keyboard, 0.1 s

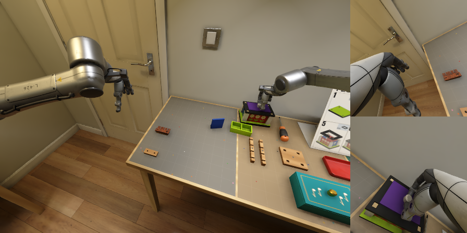R 466 468 624, 0 100 0, 25 0 97, 6, tips 17 35 122, 19 66 123, 7 49 67, -11 46 60. L -203 326 478, 0 100 0, -7 0 -100, 104, tips 9 10 133, 25 -112 135, 7 -113 135, -11 -113 131. Camera 565, 0 66 75, 100 0 0

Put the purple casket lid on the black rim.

R> x3 thumb -1 -5 1 index -1 3 2
